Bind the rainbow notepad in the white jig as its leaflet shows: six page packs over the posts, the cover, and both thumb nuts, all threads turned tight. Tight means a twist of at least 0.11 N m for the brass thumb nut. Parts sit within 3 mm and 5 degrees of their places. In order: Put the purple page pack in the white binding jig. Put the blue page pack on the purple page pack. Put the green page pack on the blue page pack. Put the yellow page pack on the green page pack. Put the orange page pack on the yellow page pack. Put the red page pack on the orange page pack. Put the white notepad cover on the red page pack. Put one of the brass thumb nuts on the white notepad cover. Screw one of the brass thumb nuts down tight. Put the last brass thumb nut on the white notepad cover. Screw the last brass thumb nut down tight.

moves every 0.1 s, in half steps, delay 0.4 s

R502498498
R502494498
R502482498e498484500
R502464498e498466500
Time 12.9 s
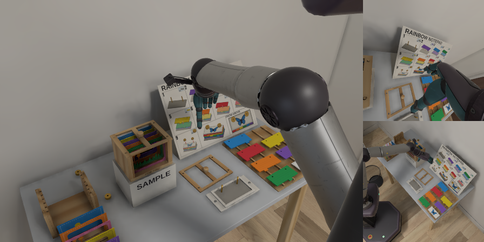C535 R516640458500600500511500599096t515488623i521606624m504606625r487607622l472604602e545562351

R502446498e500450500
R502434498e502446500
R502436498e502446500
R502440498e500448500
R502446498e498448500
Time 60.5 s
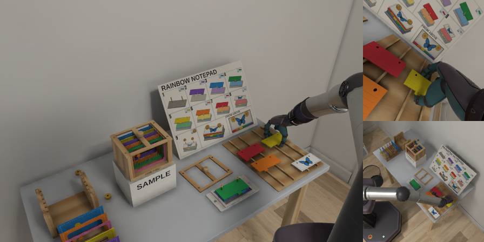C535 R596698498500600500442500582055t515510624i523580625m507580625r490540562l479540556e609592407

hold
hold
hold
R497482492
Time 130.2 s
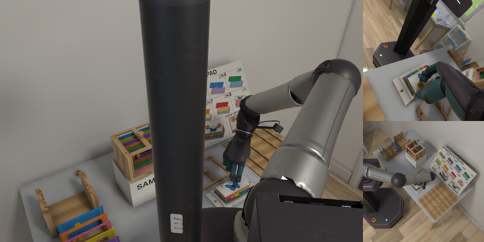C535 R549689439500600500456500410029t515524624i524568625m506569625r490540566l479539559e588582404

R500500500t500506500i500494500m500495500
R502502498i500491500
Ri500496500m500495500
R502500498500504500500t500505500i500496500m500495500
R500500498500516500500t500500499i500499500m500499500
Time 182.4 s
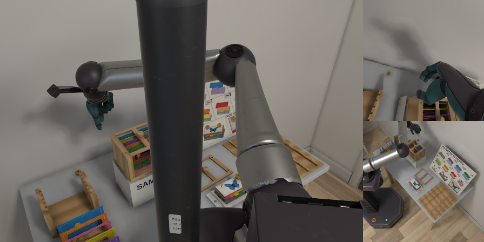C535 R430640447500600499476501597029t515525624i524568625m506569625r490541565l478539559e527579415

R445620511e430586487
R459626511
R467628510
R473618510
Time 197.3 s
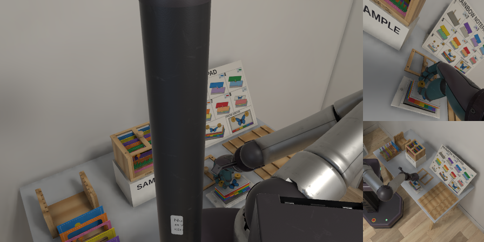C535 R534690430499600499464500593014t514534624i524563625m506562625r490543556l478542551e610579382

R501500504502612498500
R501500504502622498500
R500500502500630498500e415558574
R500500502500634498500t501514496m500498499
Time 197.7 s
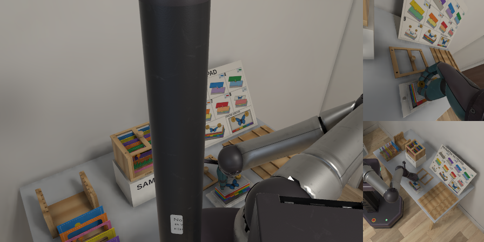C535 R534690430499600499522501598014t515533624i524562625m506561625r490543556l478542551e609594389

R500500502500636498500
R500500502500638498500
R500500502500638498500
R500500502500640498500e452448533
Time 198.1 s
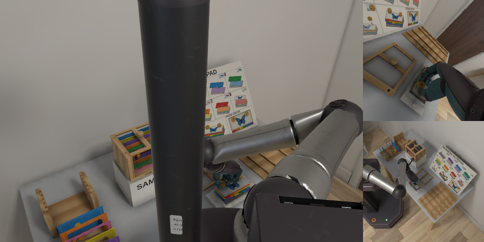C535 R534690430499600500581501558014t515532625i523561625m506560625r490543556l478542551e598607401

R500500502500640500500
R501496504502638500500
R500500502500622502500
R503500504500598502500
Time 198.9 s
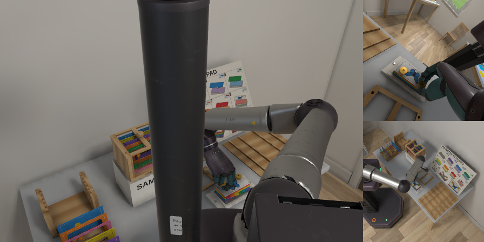C535 R534690430500600500557500418014t513533624i524562625m506562625r490543556l478542551e586611409

hold
Rt504512497m500494498
hold
hold
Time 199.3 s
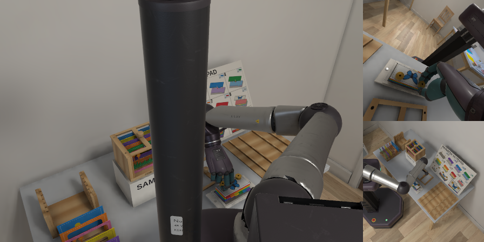C535 R534690430501600500539500408014t513533624i524562625m506563625r490543556l478542551e589613407

hold
Rt501506498i500497499m500497499
Rt499500500i500499500m500499500
Rt500498500i500502500m500502500
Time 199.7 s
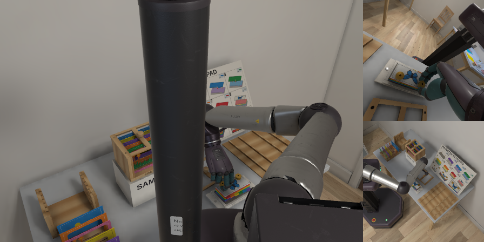C535 R534690430500600500539500408014t514534624i524563625m506563625r490543556l478542551e589613407

Rt500496500i500504500m500504500
Rt501492500i500507500m500507500r500499502l500499501
Ri500505500m500506500r500498504l500500503
Ri500502500m500502500r500499503l500499503
Rr500499506l501497504
R500494498500492502500l501498505e495480505
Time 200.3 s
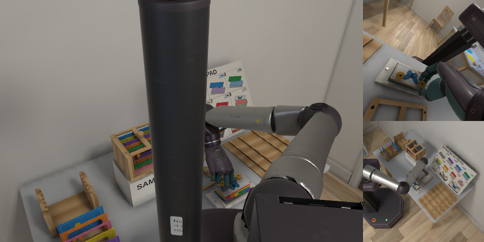C535 R534690431500600500539500408019t514531625i524565625m506565626r490543556l478542551e589613407

R500486498500476502500m501499500r500499505e485450512
R500482498500452500500r500500502l500501503e464414521
R500486498500428500500r500500502l500500502e447400525
R500492498500406500500
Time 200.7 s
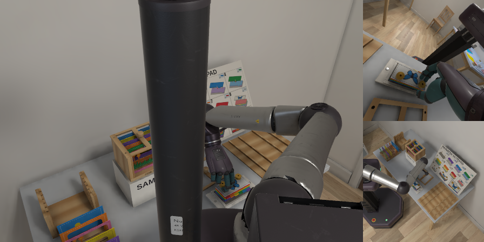C535 R534690431500600500540500408030t515524625i524569625m506569626r490541562l478539555e588613407

R502496498500386500500
R502498498500374500500
R502498498502368498500
R500498498502368500500e499452490
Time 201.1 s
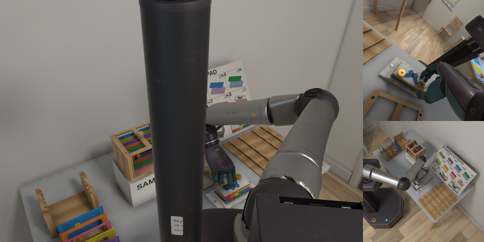C535 R534688431500600500565500424030t515524625i524569625m507569626r490540566l478539560e581598411

R500498498500366500500
R502498498500366500500
R502498498500366498500e535442463
R501498496502372500500
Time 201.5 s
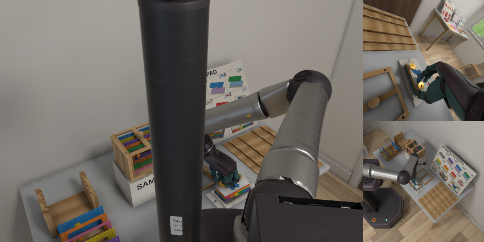C535 R534688431500600500599500489030t515524625i524569625m507569626r490540566l478539560e578589411

R499498496502378500500e554448447
R499496496500388500500
R502498498500396500500e555456440
R502498498500402500500
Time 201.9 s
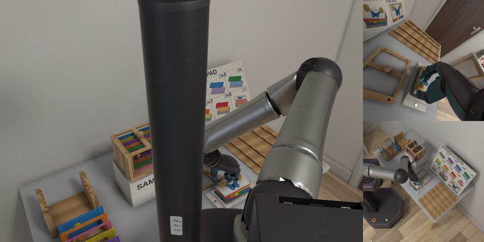C535 R534688431500600500577500563030t515524625i524569625m507569626r490540566l478539560e583579405

R502498498500404502500
R502498498500404502500
R504498499500406502500e541478446
R504500499500402502500
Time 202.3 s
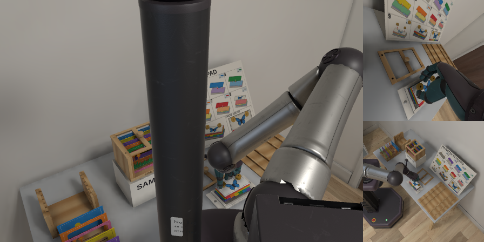C535 R534688431501600500521500598030t515524625i524569625m507569626r490540566l478539560e592571396

R502498502500396502500
R502498502500388502500
R504498501500378502500
R504500499500372502500
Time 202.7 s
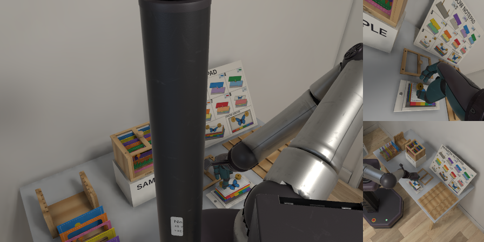C535 R534688430501600500464500593030t515524625i524569625m507569626r490540566l478539560e598566387

R504500501498368500500e502542528
R504498501498368500500
R503498504498368500500
R502498502498368500500
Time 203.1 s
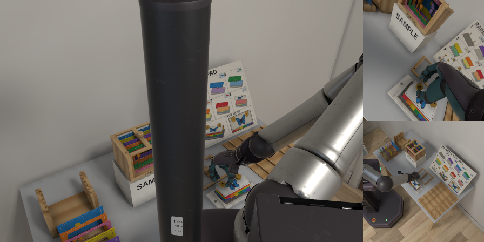C535 R534688430501600501418500558030t515524625i524569625m507569626r490540566l478539560e601566384

R500498502498366500500
R498498502498372500500
R498498502498380500500
R498500502498400498500
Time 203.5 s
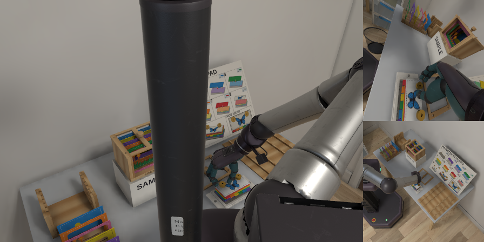C535 R534688430500600501404501473030t515524625i524569625m507569626r490540566l478539560e598576393

R498506502500422498500
R496508503500450500500
R498506500500474500500
hold
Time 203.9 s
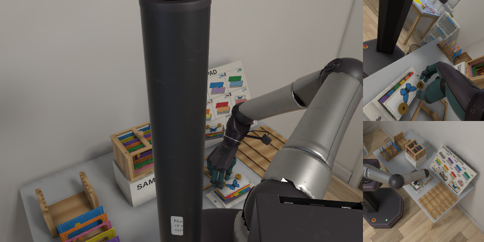C535 R535688430500600501442500419030t515524625i524569625m507569626r490540566l478539560e590580402

hold
hold
hold
hold
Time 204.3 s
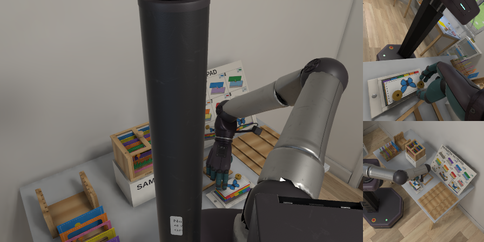C535 R534689431500600500476500403030t515524625i524569625m507569626r490540566l478539560e582582407

R498500500
hold
hold
R500500498
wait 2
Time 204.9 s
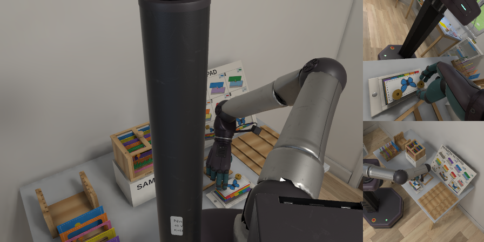C535 R534689431500600500476500403030t515524625i524569625m507569626r490540566l478539560e582583407

R501500494t500506500i500490500m500494500
R503502492
Rt500506500i500495500m500494500
R503500496500502500500t500505500i499501500m500495500
R502500498500516500500t501503499i499497499m500498499
R502502498500534500500t501506498i499495499m499497498r500500498l501501498
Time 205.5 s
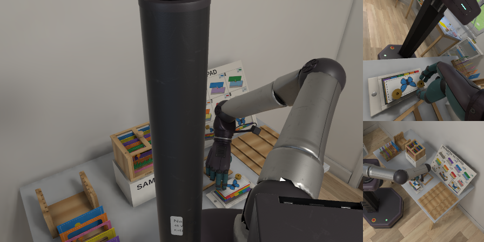C535 R534690431500600500476500403027t515525625i524567625m507568626r490540566l478539560e582583407

R502502498500562500500r500500497
R502500498500586500500t502508498l501500497
R500500498500610500500t502509498i499496499m500497499r500500497l501500497
R500500498500626502500i499495499r500500497
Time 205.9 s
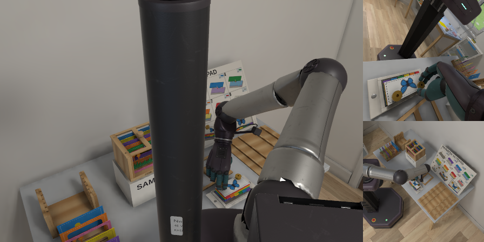C535 R534690430500600500474500404017t514530625i524563626m507562626r490540566l478539560e583583407

R502500498500634502500t502511497i499494498m500497499r500500497l500500498
R502498498502638502500m500497499r500500497l500500498
R500498498502640502500t503511497l500500498
R500498498502640502500r500501497l500501498
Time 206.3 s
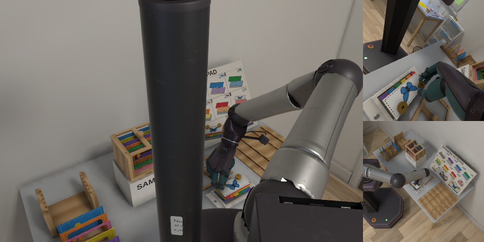C535 R534690430501600500434500425016t514531624i524561626m506561625r490540563l479539557e591581401

R500500498500640502500l500501498
R500500498500638500500
R500500498500630500500e484480504
R499498496502620500500i499494498r500501499l500501499
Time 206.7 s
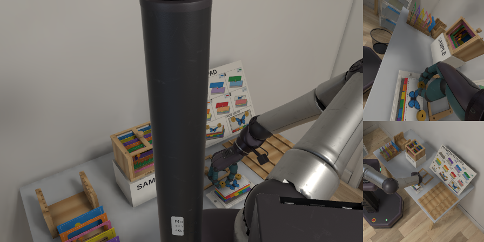C535 R534690430500600500400500506015t514531624i524561625m506561625r490540559l479540554e602572387

R501500496502610500500
R501500496502604498500
R499500496500600498500r500501499e465530553
R500498498500600498500
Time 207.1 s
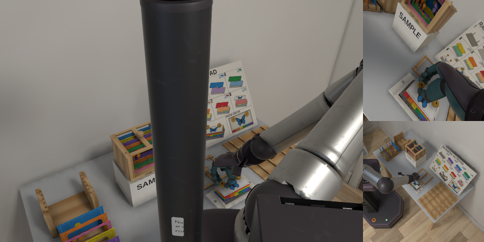C535 R534690430500600500428500569015t514531624i524561625m506560625r490541557l478541552e601568385

R500498498500600498500e457546560
R500498498500602498500
R500500498500612498500e448560563
R498500498500622498500
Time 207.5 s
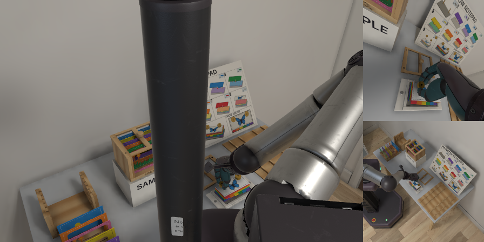C535 R534690430499600500491500600015t514531624i524561625m506560625r490542556l478542551e596572393

R498500498500630498500e445570558
R498498498500636498500
R500498498500638498500e465570537
R500498498500640498500
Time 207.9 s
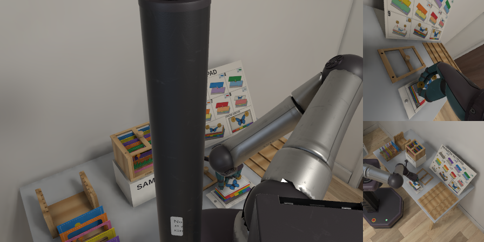C535 R535690430499600500544500590015t514531624i524561625m506560625r490543556l478542551e590579401

R500500498500640500500e476540519
R500500498500640500500
R500498498500640500500
R500498498498638500500
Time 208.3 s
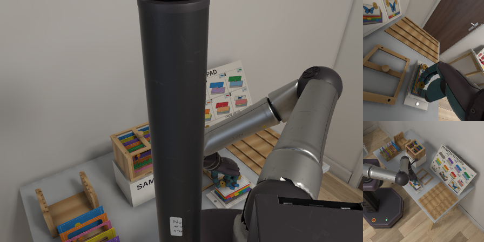C535 R534690430500600501597500522015t514530624i524560625m506560625r490543556l478542551e581593410

R500498500498622502500
R500498500498600502500
R500498500500564500500
R500500500500532500500
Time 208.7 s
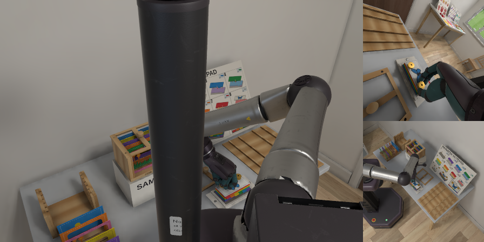C535 R534690430500600501582500443015t514531624i524560625m506560625r490543556l478542551e581598411

hold
Rt504508498i499495499m501500500
hold
Rm500499500
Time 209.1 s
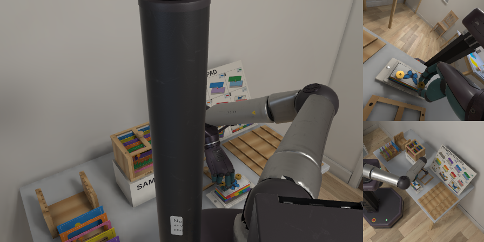C535 R534690430501600500541500409015t514531624i524560625m506560625r490543556l478542551e585601409

R502498498t501504499i499497499m500499500
Rt499500500i500500499
Rt499498500i500502500m500502500
Rt500496500i500504500m500504500
Rt501494500i500507500m500507500r500499502l500499501
Rt501496500r500497503l500499503
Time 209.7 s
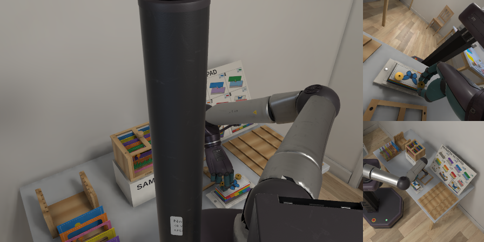C535 R534690430500600500539500408016t515530624i524561626m507561625r490543556l478542551e585601409

Rr500498506
Rr500499504l501499506
R500494498500492500500r500500503
R500486498500476500500r500500502l500500503
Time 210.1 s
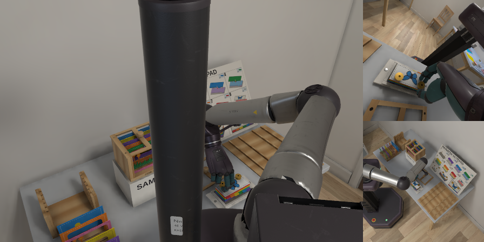C535 R534690430500600500539500408028t514525624i524568625m507568625r490541558l478541552e585601409

R500484498500452500500r500500502l500500502
R500488498500428500500r500500502
R500494498500406500500r500500502e471476512
R502498500500386500500r500500502l501499501
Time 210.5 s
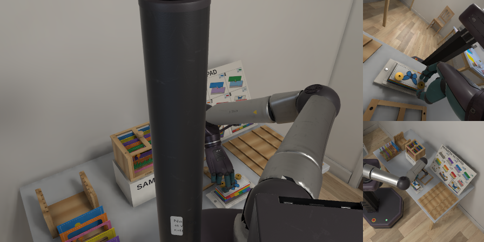C535 R534690430500600500541500409030t515524624i524569625m507569625r490540562l479540558e585601409

R500498498500374500500
R500498498500368500500e488452498
R500498498500366500500
R502498498502366498500e512448482
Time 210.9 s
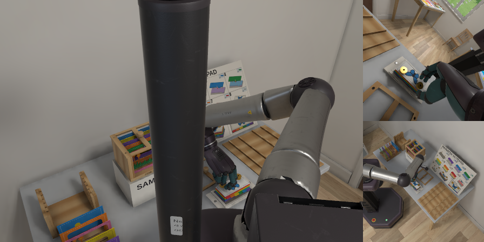C535 R534688430500600500582500442030t515524624i524569625m507569625r490540565l479539559e580596411

R502498498502366498500
R499498496500368500500
R499498496500372500500e547442456
R501498496500378500500
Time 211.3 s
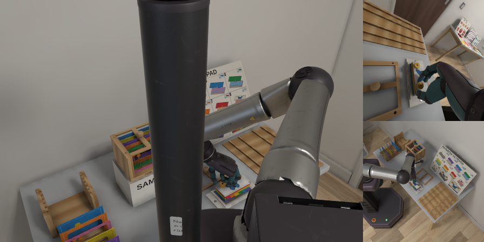C535 R534688430500600500598500518030t515524624i524569625m507569625r490540566l479539560e579587410

R501498496500386500500e557452442
R501498496500394500500
R502498498500402502500
R502498498500404502500
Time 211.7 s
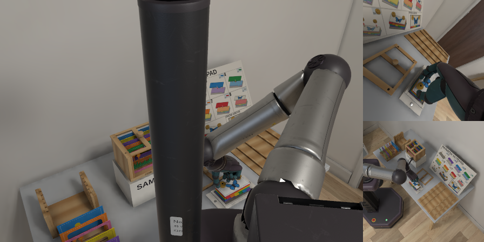C535 R534688430500600500558500582030t515524624i524569625m507569625r490540566l479539560e585578403

R502498500500406502500e545470440
R502498500500406502500
R502500500500402502500
R504498501500396502500
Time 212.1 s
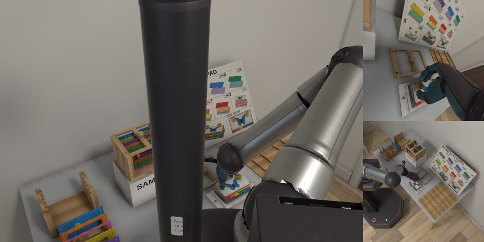C535 R534688430501600500500500600030t515524624i524569625m507569625r490540566l479539560e593569394

R504500499500386502500
R504498499500378502500
R504498499498372500500e515532508
R506498501498368500500
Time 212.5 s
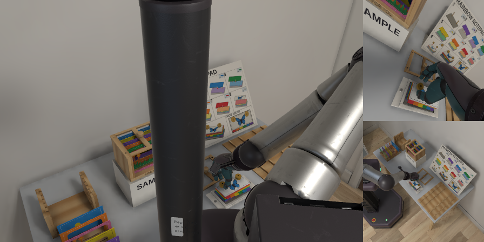C535 R534688430501600500451500587030t515524624i524569625m507569625r490540566l479539560e598566387

R504498501498368500500e486546546
R502500502498366500500
R500498502498368500500
R500498502498366500500
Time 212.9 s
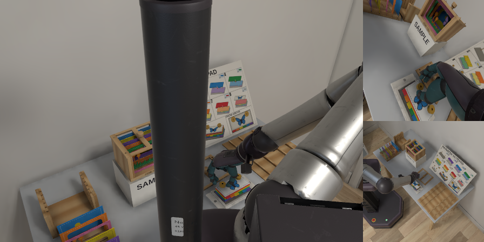C535 R534688429501600501402501522030t515524624i524569625m507569625r490540566l479539560e602570386

R500498502498372500500
R498498502498380500500
R498500502498400498500
R498506502498422498500
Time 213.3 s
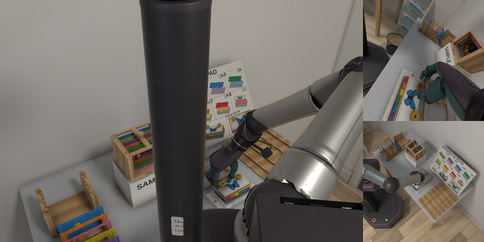C535 R534688429500600501416501445030t515524624i524569625m507569625r490540566l479539560e596577396

R498508502500450498500
R498506500500474500500
hold
hold
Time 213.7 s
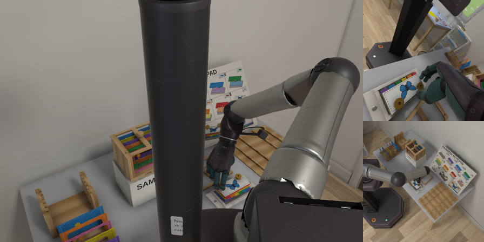C535 R535689430500600500466500406030t515524624i524569625m507569625r490540566l479539560e585581405

hold
R500500500t500505500i500495500m500495500
R500502500
Rt500505500i500495500m500495500
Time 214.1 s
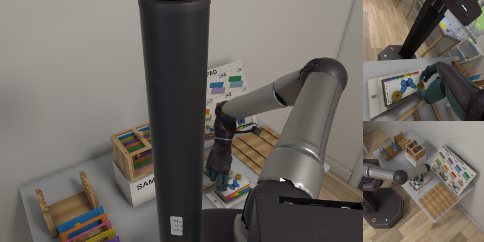C535 R534690430500600500477500403030t515524624i524569625m507569625r490540566l479539560e583582407

R500502498500502500500t500504500i500495500m500495500
R500502498500516500500t500504500i500495500
R502502498500534500500t500499500i499498500m500499500
R502502498500560500500t501504499i499499499m499499499l500500499
R502500498500582500500t501509497i499497498m499497498r500500498l500500498
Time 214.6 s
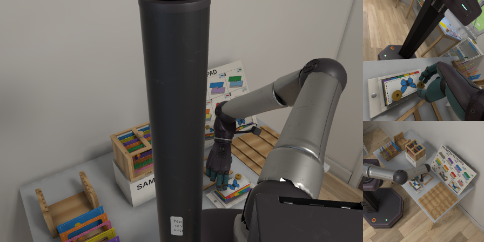C535 R534690430500600500477500403019t515529624i524564625m507563625r490540566l479539560e582583407

R502500498500604500500t501510497m500496498r500500497l500500497
R502498498500618500500t501507498m500497499
R502498498502626502500t501507498r500500497l501500497
R500498498502630502500t501508498m500496499r500500497
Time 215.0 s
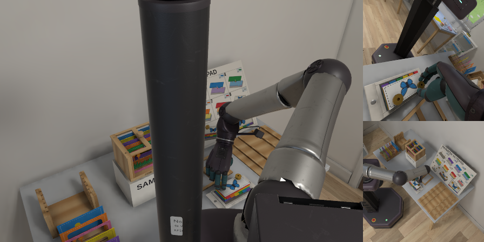C535 R534691430500600500455500411016t515530624i524562625m506561625r490540566l479539559e588582404

R500498498502632502500t502509497i499496499m500495498l501501498
R500498498500632502500r500500497l500500498
R502498498500632502500i499495499l500500498
R500498498502630502500t501509498r499501497l500500498
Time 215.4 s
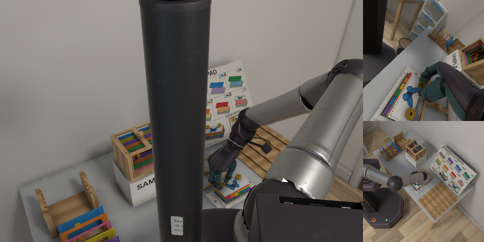C535 R534691430501600500408501460015t514531624i524562625m506561625r491540562l479539556e598577393

R500496498502626500500
R500498498502618500500e481484511
R502498498502608500500t501510497i499496499r500501499l500501499
R502498498500600498500e476512533
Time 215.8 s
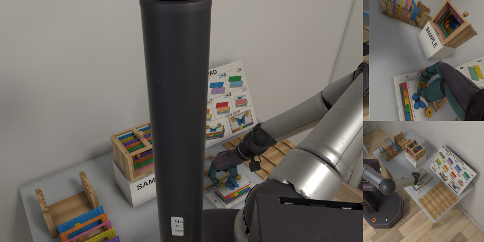C535 R534691430500600499404500527015t515531623i524561625m506561625r491540559l479539554e602572386

R502498498500596498500
R500498498500594498500r500502499l500501499
R499498496502594498500
R499498496502594498500e457540558
